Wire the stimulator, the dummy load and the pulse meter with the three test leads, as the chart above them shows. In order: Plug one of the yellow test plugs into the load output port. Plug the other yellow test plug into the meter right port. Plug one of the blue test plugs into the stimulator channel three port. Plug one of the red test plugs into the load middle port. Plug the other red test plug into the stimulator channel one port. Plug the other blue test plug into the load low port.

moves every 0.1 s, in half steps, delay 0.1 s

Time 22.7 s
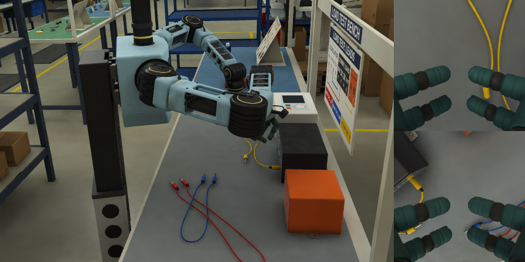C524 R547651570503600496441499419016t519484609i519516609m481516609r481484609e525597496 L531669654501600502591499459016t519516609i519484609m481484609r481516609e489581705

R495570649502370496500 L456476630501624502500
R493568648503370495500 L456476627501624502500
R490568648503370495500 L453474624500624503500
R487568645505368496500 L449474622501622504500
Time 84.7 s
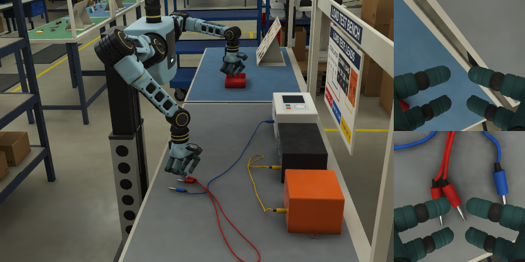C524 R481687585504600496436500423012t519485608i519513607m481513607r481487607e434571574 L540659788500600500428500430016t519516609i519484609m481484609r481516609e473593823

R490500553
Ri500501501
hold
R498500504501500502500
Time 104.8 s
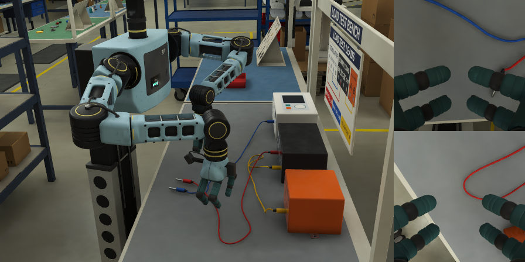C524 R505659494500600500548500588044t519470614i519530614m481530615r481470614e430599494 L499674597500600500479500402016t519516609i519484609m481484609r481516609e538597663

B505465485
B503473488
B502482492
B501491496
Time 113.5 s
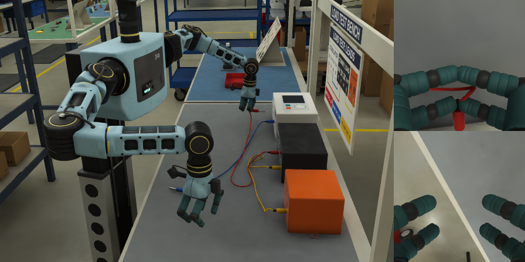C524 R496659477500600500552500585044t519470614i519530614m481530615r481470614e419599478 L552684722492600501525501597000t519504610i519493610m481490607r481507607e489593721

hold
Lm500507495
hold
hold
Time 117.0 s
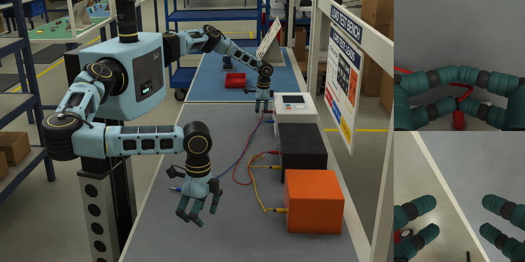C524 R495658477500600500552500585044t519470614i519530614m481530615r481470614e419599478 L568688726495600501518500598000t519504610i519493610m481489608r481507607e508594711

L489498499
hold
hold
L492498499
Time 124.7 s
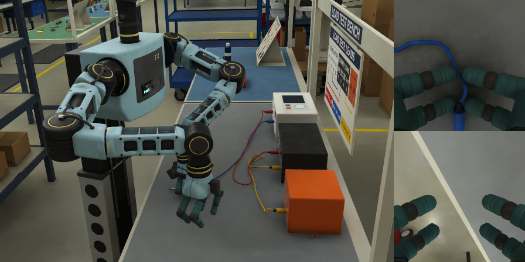C524 R496659476500600500552500585044t519470614i519530614m481530615r481470614e419599478 L487696565509599497463500407004t519510609i519490609m481488608r481512608e526611622

Lt500495500i500505500m500499501r500496501
Lt500494499i500506499r500501501
Lt500498498i500503497m500501500r500499500
Lt500496496i500507494m500506498r500496498
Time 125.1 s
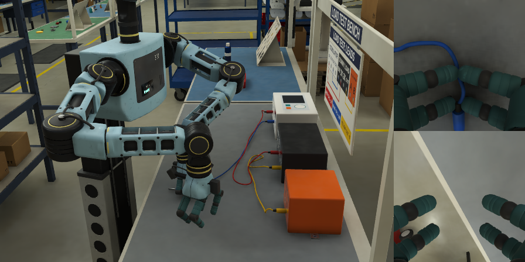C524 R496659476500600500552500585044t519470614i519530614m481530615r481470614e419599478 L487696565509600497463500407000t519506611i519492611m481489608r481509608e526611622

Lt500494494i500511491m500509496r500492496
L500504503t500493494i500512491m500510495r500491495
hold
hold
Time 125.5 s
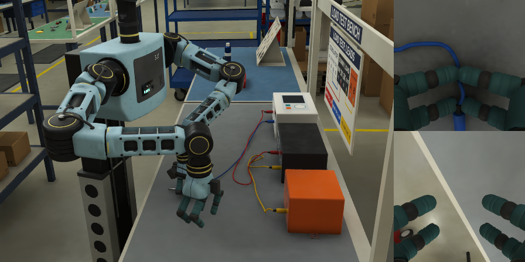C524 R496659476500600500552500585044t519470614i519530614m481530615r481470614e419599478 L487696565510599497463500407000t519505609i519493610m481491607r481508607e526611622

hold
L500492503
L501480504
L508456509500500503500
L514436517502500506500
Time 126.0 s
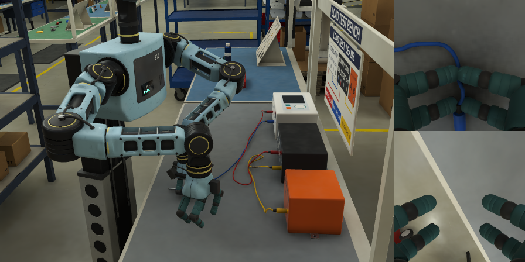C524 R496659476500600500552500585044t519470614i519530614m481530615r481470614e419599478 L488696565510599497463501407000t519505609i519493610m481491607r481508608e526611623

L519428523502500509500
L518432524
L513452518502500506500
hold
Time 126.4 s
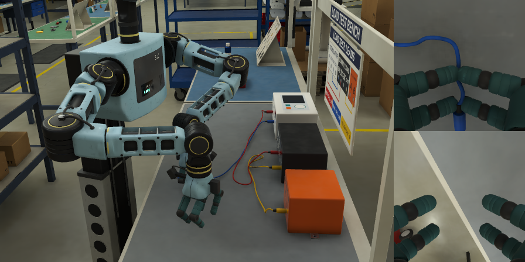C524 R496659476500600500552500585044t519470614i519530614m481530615r481470614e419599478 L490686568506600497463500407000t519505609i519493610m481491608r481508608e530605627

hold
L500496503
hold
hold
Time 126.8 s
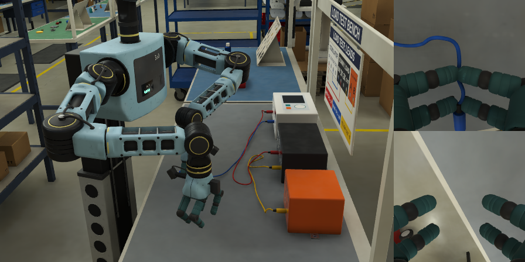C524 R496659476500600500552500585044t519470614i519530614m481530615r481470614e419599478 L491683569505600498463500407000t519505609i519493610m481491608r481508608e531604629

L508498519500484500500
L520498538500464500500
L534498568500432500500
L547498592500406503500e526500596
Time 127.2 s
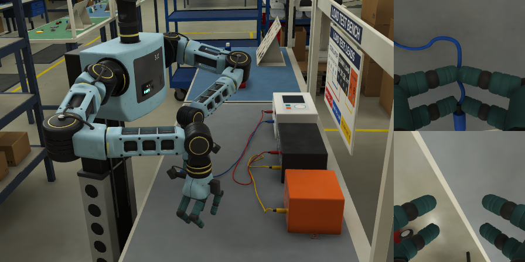C524 R496659476500600500552500585044t519470614i519530614m481530615r481470614e419599478 L493682573505600499478500403000t519505609i519493610m481491608r481508608e533604633

L555498611500388503500e526498620
L557498619500378503500
L554498622501374502500
L550498623501372502500
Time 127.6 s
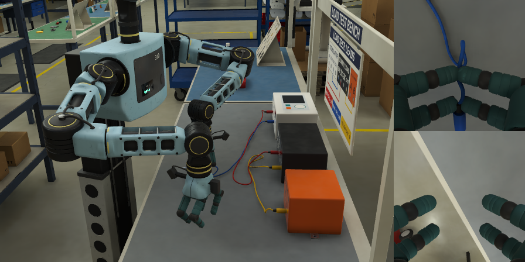C524 R496659476500600500552500585044t519470614i519530614m481530615r481470614e419599478 L502682590504600500538499408000t519505609i519493610m481491608r481508608e536604653

L549496622501372502500
L547496620500372503500
L545496617498372501500e460488644
L544498613498372501500
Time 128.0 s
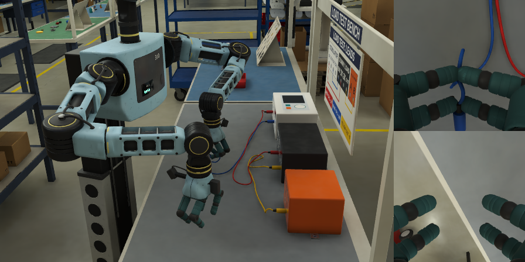C524 R496659476500600500552500585044t519470614i519530614m481530615r481470614e419599478 L509681606501600502584500445000t519505609i519493610m481491608r481508608e534604671

L544500604500372500500
L548502596500372500500
L556506584500372500500
L563508570499372498500
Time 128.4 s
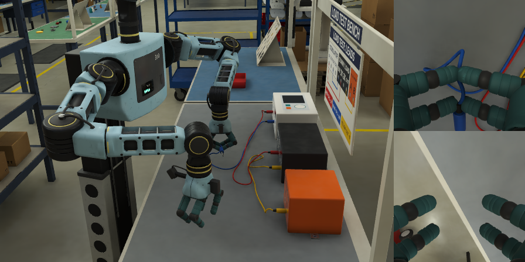C524 R496659476500600500552500585044t519470614i519530614m481530615r481470614e419599478 L516682622500600501599500511000t519505609i519493610m481491608r481508608e526602691

L572512557499372498500e464490547
L580516542499372498500e480492525
L587518531499374498500e492496509
L589520521499380498500e502500499
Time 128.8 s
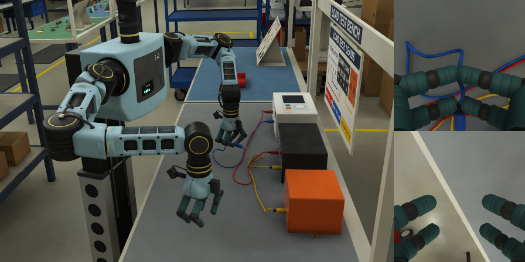C524 R496659477500600500552500585044t519470614i519530614m481530615r481470614e419599478 L527684630500600500570500571000t519505609i519493610m481491608r481508608e519600700

L578518515500400497500
L560514509500424497500
L538508504500452497500
hold
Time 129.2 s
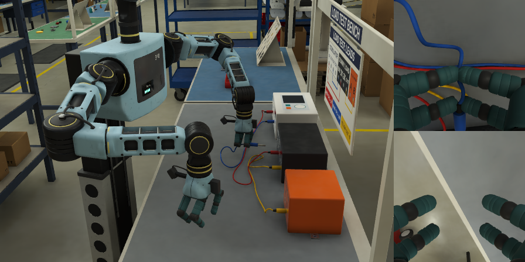C524 R496659476500600500552500585044t519470614i519530614m481530615r481470614e419599478 L539686632500600500525500597000t519505609i519493610m481491608r481508608e520601700

hold
hold
L498498501499500498500
hold
hold
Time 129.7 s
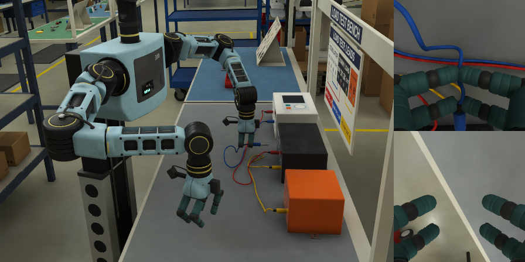C524 R496659476500600500552500585044t519470614i519530614m481530615r481470614e419599478 L541687632501600500517500598000t519505609i519493610m481491608r481508608e520601699

L511504507
L522508510
L531512515
L537514516499498498500
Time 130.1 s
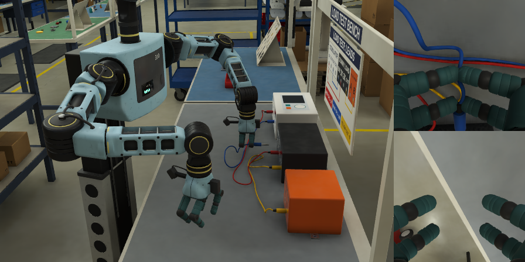C524 R496659476500600500552500585044t519470614i519530614m481530615r481470614e419599478 L542687633501600500518500598000t519505609i519493610m481491608r481508608e520601700

L534512513
L531508508
L525504505
L523500502
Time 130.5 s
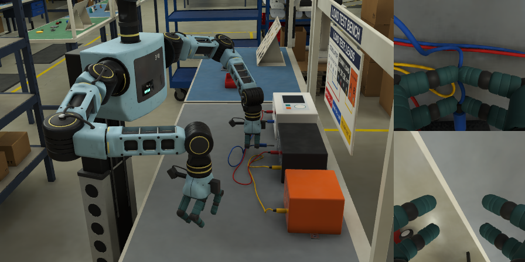C524 R496659477500600500552500585044t519470614i519530614m481530615r481470614e419599478 L548689635501600499517500599000t519505609i519493610m481491608r481508608e520602699

L523500499
L524498498
L524500498
L527498498
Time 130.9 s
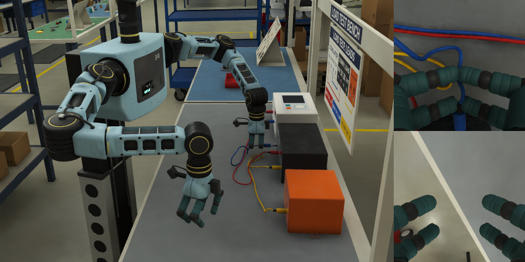C524 R496659477500600500552500585044t519470614i519530614m481530615r481470614e419599478 L552689635501600499517500599000t519505609i519493610m481491608r481508608e521602698

L527498498
L531498497
L531500497
L534498497
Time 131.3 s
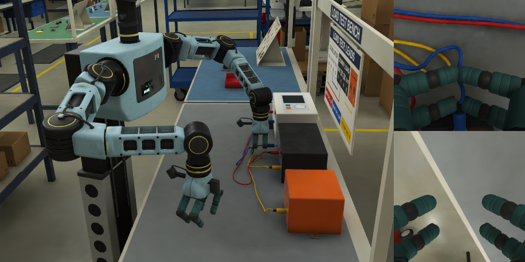C524 R495659477500600500552500585044t519470614i519530614m481530615r481470614e419599478 L555689634501600499517500599000t519505609i519493610m481491608r481508608e522602696

hold
L523498499
R501500502
hold
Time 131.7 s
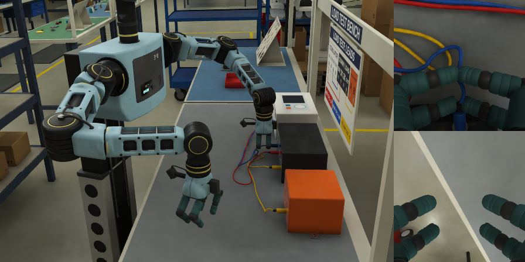C524 R495659476500600500552500585044t519470614i519530614m481530615r481470614e419599478 L558690634501600500517500599000t519505609i519493610m481491608r481508608e523603695

hold
hold
L501498502
L491498502
L490498503
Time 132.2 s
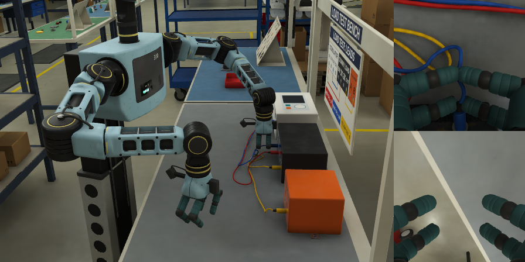C524 R495659476500600500552500585044t519470614i519530614m481530615r481470614e419599478 L558689634502600499517500599000t519505609i519493610m481491608r481508608e523603695

hold
Lt500494496i500509493m500506496r500493495
Lt500495497i500507494m500505497r500495496
Li500508494r500494496
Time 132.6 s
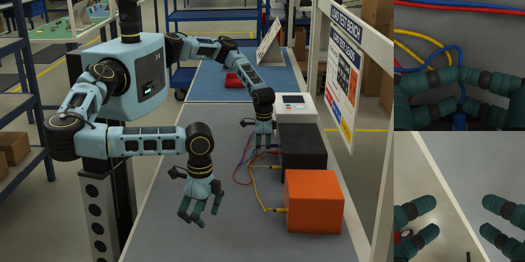C524 R496659476500600500552500585044t519470614i519530614m481530615r481470614e419599478 L558689634502600499517500599000t519505609i519493610m481491608r481508608e523602696

Lt500494496i500509493m500507495r500493495
hold
Lt500498498i500505495m500504497r500496497
Lt500506499i500497497m500498499r500503499
Lt500511500i500492499m500493501r500507501
